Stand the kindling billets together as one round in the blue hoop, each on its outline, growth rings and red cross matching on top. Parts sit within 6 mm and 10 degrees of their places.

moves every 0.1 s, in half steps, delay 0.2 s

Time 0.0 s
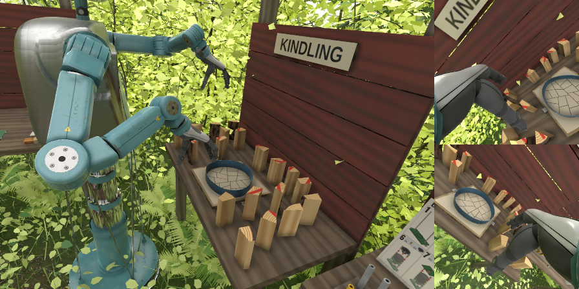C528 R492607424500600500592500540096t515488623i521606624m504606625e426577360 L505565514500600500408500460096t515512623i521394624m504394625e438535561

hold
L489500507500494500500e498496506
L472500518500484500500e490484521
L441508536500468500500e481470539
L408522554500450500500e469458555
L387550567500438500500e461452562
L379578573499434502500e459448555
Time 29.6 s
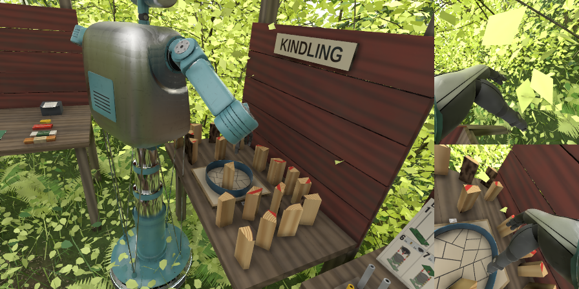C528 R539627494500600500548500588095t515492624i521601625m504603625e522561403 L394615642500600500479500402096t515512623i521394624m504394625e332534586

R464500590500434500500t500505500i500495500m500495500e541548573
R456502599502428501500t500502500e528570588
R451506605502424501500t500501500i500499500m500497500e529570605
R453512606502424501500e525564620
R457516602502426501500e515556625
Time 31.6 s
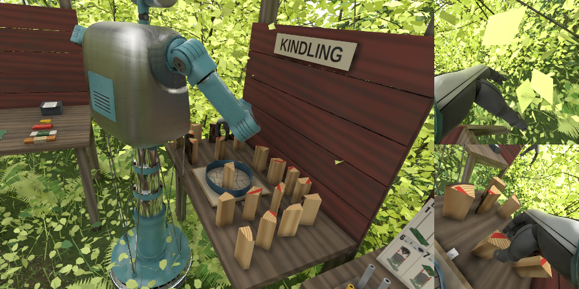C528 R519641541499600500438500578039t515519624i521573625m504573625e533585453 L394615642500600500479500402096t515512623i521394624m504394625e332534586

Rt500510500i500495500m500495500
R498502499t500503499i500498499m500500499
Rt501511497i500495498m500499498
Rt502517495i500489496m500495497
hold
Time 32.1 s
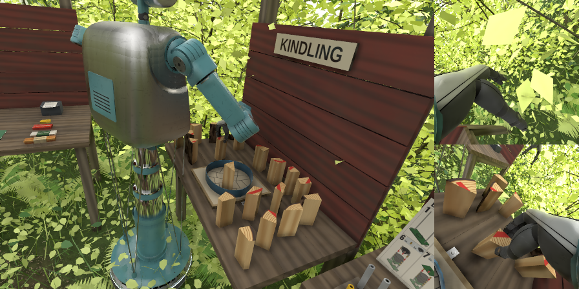C528 R519642541500600500438500578029t515523625i521567626m504567625e532586453 L394615642500600500479500402096t515512623i521394624m504394625e332534586

R500498500t502518495i499486496m500492498
R500480500
R504456495500498500500
R512430476500486500500
R521418450500472500500
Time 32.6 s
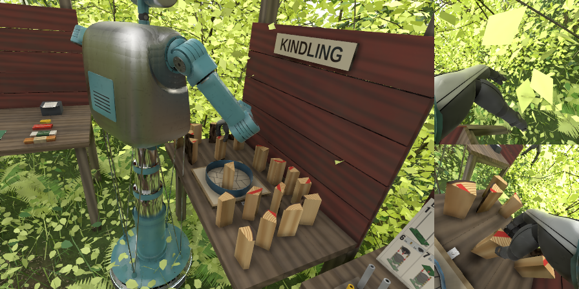C528 R519638540500600500437500578027t516523624i521566625m504565625e534585453 L394615642500600500479500402096t515512623i521394624m504394625e332534586

R532436418500454500500
R541468391500438500500
R547488378500428500500
R550496375499426502500
R551500373499426502500
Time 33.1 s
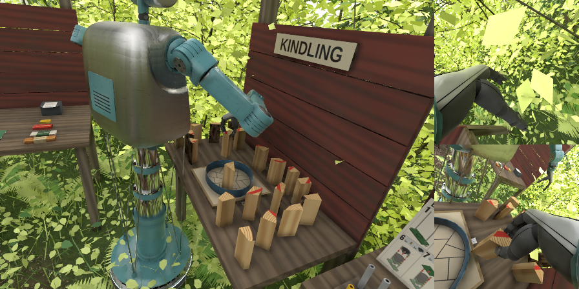C528 R527625521501600500413500550027t516523624i521566625m504565625e541575444 L394615642500600500479500402096t515512623i521394624m504394625e332534586

R551502373499428502500
R549502376500430500500
R545502387500434500500
R533502413497450500500
R522502443497468500500t500519496i500488497
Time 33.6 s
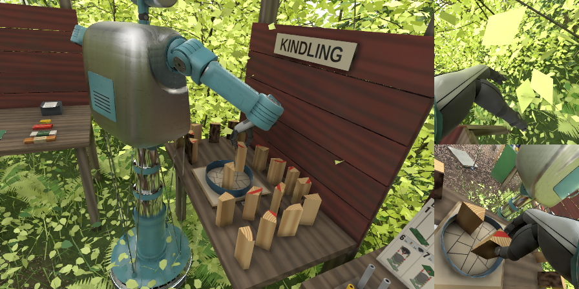C528 R540625489500600501401500487027t516523624i521566625m504565625e544563431 L394615642500600500479500402096t515512623i521394624m504394625e332534586

R510502472498484499500
R505500491498494499500
hold
hold
hold
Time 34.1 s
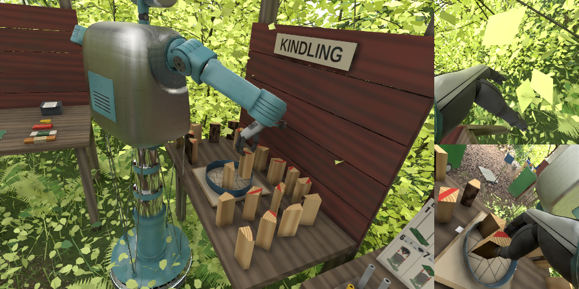C528 R544625478500600500406500466028t515523625i521566626m504565625e544558427 L394615642500600500479500402096t515512623i521394624m504394625e332534586

hold
hold
R494502501
R492508501501500498500
R494516501
R498524499
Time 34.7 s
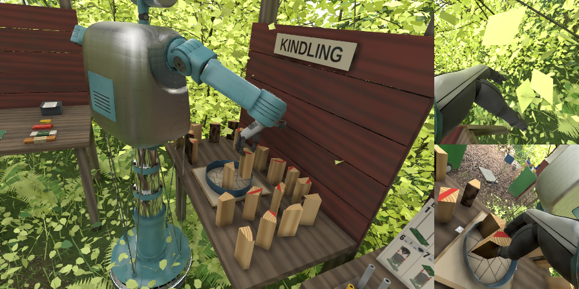C528 R543626478500600500406500467028t515523625i521566626m504565625e544558427 L394615642500600500479500402096t515512623i521394624m504394625e332534586

R500532500
R500538500
R500538500
R500534500
R501524498
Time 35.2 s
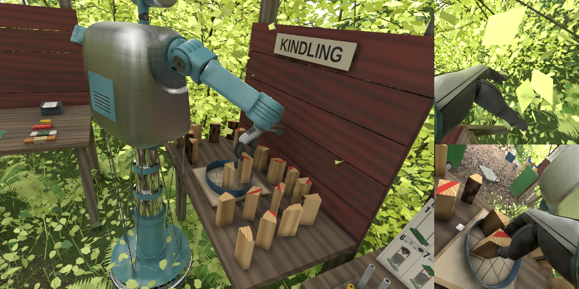C528 R543634478501600500406501467028t515523625i521566626m504565625e543562429 L394615642500600500479500402096t515512623i521394624m504394625e332534586

R500514500
R500506500
hold
hold
Rt501514496i500491497m501495498
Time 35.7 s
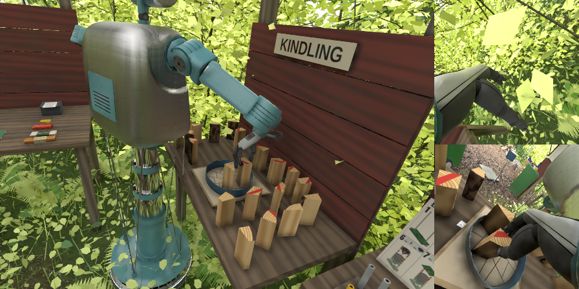C528 R543638478501600500406501467027t515523625i521566626m504565625e542564430 L394615642500600500479500402096t515512623i521394624m504394625e332534586

R500502500t500505499i500497499m500498499
R501500498t500499500i500501500m500501500
R501496498t500499500i500502500
R500482500t500498500i500502500m500502500
R498466499t500498500i500502500m500503500
R500458500t500496500i500506500m500507500
R500462500t500497500i500505500
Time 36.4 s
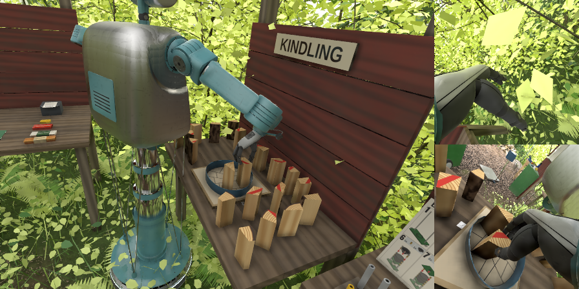C528 R543636478501600500406501467032t514521624i521568625m504567625e543563429 L395615642500600500479500402096t515512623i521394624m504394625e332534586

R500478500t501500500m500504500
R500492500
hold
Rt500501500
Rt500501500
hold
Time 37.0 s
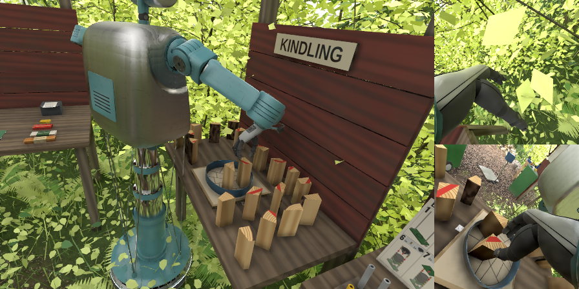C528 R543629478501600500406501467039t515520624i521573625m504574626e544560427 L394615642500600500479500402096t515512623i521394624m504394625e332534586

hold
R486500514498504499500t500495500i500505500m500505500
R469500531498508499500t500489500i500511500m500511500
R445500556500518500500t500487500i500513500m500513500
R425500578502526501500
R412500593502530501500
R405500598500530500500
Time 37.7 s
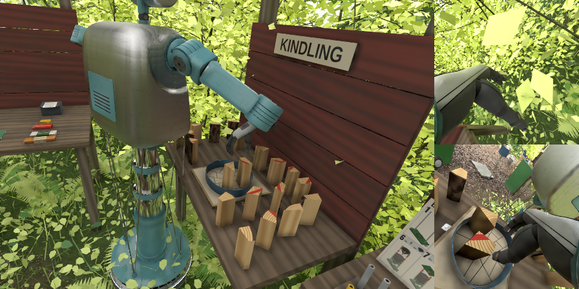C528 R532629489501600500402501478063t515508625i521586626m504586626e543565432 L394615642500600500479500402096t515512623i521394624m504394625e332534586

R405500598500532500500t500499500
R405500598502532501500
R406500596502532501500
R405500595502532501500
R405500598500532500500
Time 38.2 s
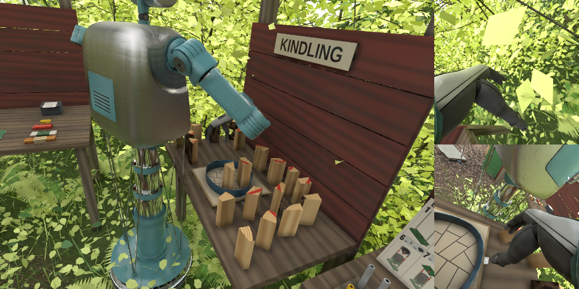C528 R507629515501600500400501507066t515506625i521587626m504587626e537580448 L394615642500600500479500402096t515512623i521394624m504394625e332534586

R405500598500532500500
R405500598502532501500
R405500598502532501500
R406504596502532501500
R405508595502532501500
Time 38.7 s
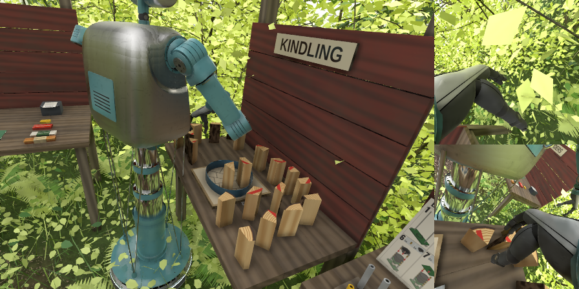C528 R482629541501600499406501535066t515506625i521587626m504587626e525591469 L394615642500600500479500402096t515512623i521394624m504394625e332534586

R409514593502530501500
R417516587501528498500
R438516565501522498500
R460512542503514500500
R482508519502506501500
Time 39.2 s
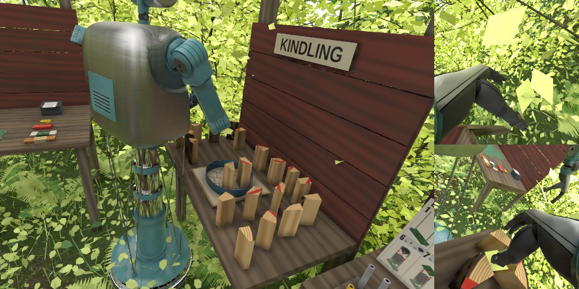C528 R459632564501600499418501557066t515506625i521587626m504587626e507595488 L394615643500600500479500402096t515512623i521394624m504394625e332534586

hold
hold
hold
hold
hold
R502508501500502500500t500502500i500498500m500497500
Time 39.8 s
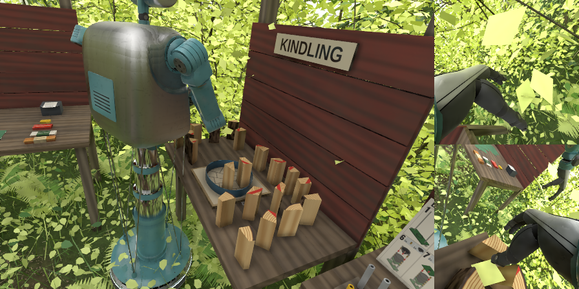C528 R457633567500600500420500560066t515506625i521587626m504587626e505595490 L394615642500600500479500402096t515512623i521394624m504394625e332534586

R503518503t500508500i500492500m500492500
R503530503500502500500t500512500i500488500m500488500
R502538501t500511500i500488500m500488500
R500534500t500510500i500488500m500487500
R500524500t500510500i500487500m500487500
R500512500t500510500i500487500m500487500
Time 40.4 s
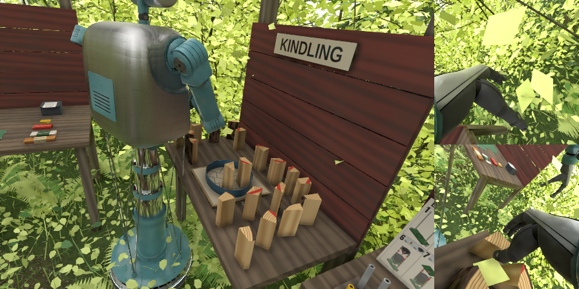C528 R457640567500600500421500561043t515517625i521575626m504575626e503596489 L394615642500600500479500402096t515512623i521394624m504394625e332534586

R500504500t500510500m500494500
Rt500502499i500497499m500499499
R501502498t501510497i499494497m500498498
Rt502517495i499489496m501495497
Rt502520495i499488496m501494498
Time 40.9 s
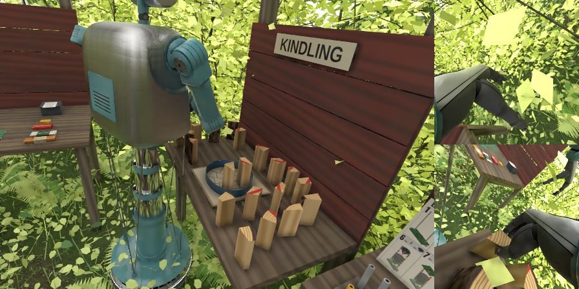C528 R457642567500600500421500561028t515522625i521566626m504565626e503597488 L394615642500600500479500402096t515512623i521394624m504394625e332534586

R500496500i500487496m501493498
R500478500m500493498
R500452500
R500416500
R500386500
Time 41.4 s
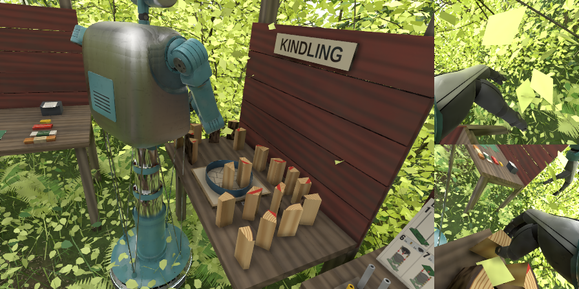C528 R457639567500600500421500561026t515524624i522565625m504564626e504596489 L394615642500600500479500402096t515512623i521394624m504394625e332534586

R507370495500502500500
R517372483500504500500
R545398462500510500500
R571430440498516499500e568484463
R590464424498522499500e576492428
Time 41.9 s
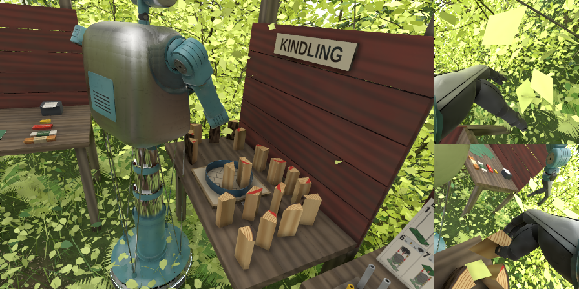C528 R459612566500600501422500562026t515524624i522565625m504564626e509591494 L394615643500600500479500402096t515512623i521394624m504394625e332534586

R599488416499524502500
R602500413499524502500
R602502413499524502500
R602502413498526499500
R603502411498526499500
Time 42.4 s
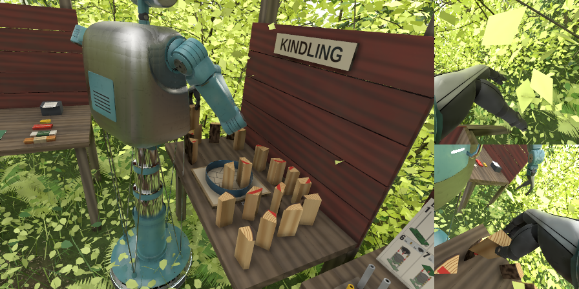C528 R485602544500600501436499577026t515524624i522565625m504564626e529589467 L394615642500600500479500402096t515512623i521394624m504394625e332534586

R604502413498524499500e527456361
R603502414500524500500
R600500414500524500500
R600500414498524499500e494420373
R600500414498524499500e479424388
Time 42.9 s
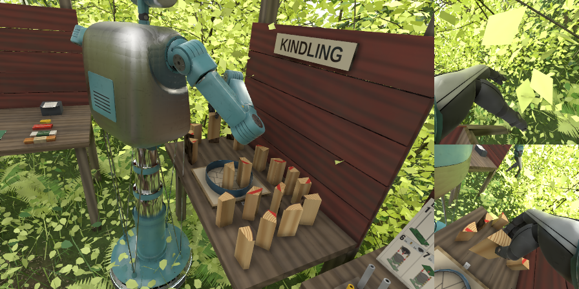C528 R512602521500600501456499590026t515524624i522565625m504564626e535575429 L394615642500600500479500402096t515512623i521394624m504394625e332534586

R598500417498524499500e466440406
R597502422498524499500e454472430
R593502424498522499500
R573502438498518499500
R547502459498512499500
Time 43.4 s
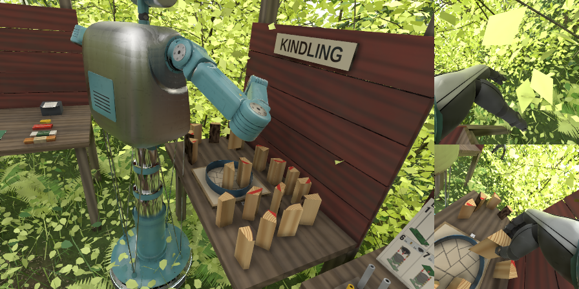C528 R538602499500600501476499597026t515524624i522565625m504564626e525563407 L394615642500600500479500402096t515512623i521394624m504394625e332534586

R524502478
R509502492499502502500
hold
hold
hold
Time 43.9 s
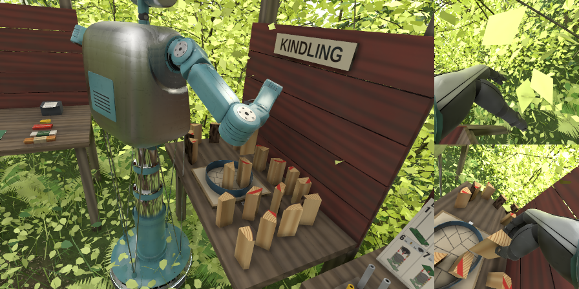C528 R546603491500600501483499599026t515524624i522565625m504564626e522564405 L394615642500600500479500402096t515512623i521394624m504394625e332534586

hold
hold
R499500504498502499500
R499502507497504497500
R501502508497504497500
R502504507497504497500
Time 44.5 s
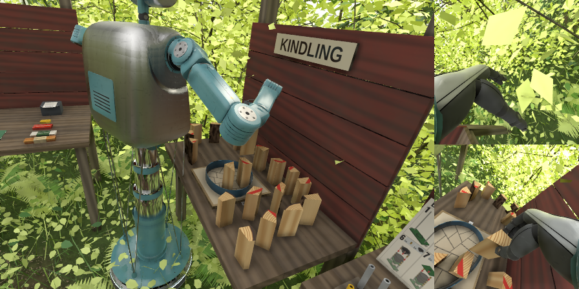C528 R546603492501600499484501599026t515524624i522565625m504564626e523564405 L394615642500600500479500402096t515512623i521394624m504394625e332534586

R500514503
R499524502500500500500
R500536500
R500546500
R498558499
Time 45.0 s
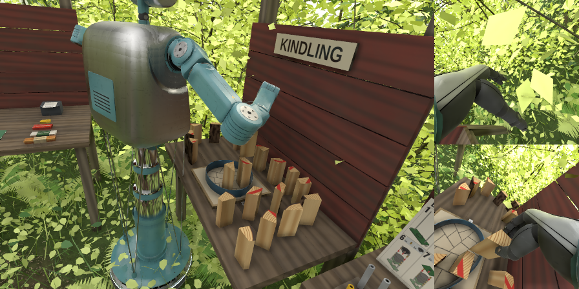C528 R547608493502600498486502599026t515524624i522565625m504564626e523565406 L394615642500600500479500402096t515512623i521394624m504394625e332534586

R498564499500498500500
R500566497
R500566497
R500566500
R502564501500498500500
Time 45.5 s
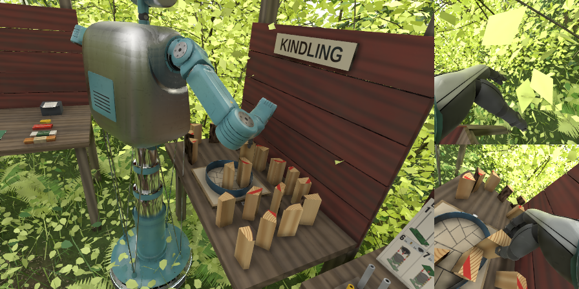C528 R546625492501600498485503599026t515524624i522565625m504564626e520570407 L394615642500600500479500402096t515512623i521394624m504394625e332534586

R503552500
R503538500500498500500
R502522501
R500514500
hold
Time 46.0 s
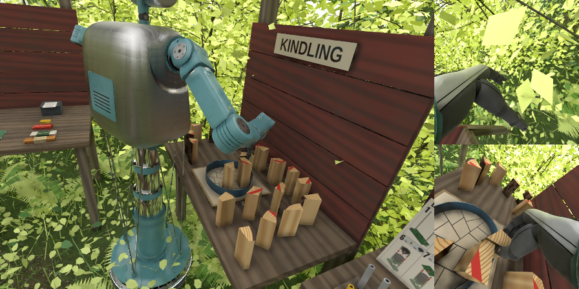C528 R547638493501600498483502599026t515524624i522565625m504564626e518575410 L394615642500600500479500402096t515512623i521394624m504394625e332534586

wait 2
Rt502515496i499491497m500495498
R500500500t501505499i500497499m500498499
R500498500t500499500i500501500m500501500
R500496500t500499500i500501500
R500486500t500498500i500502500m500502500
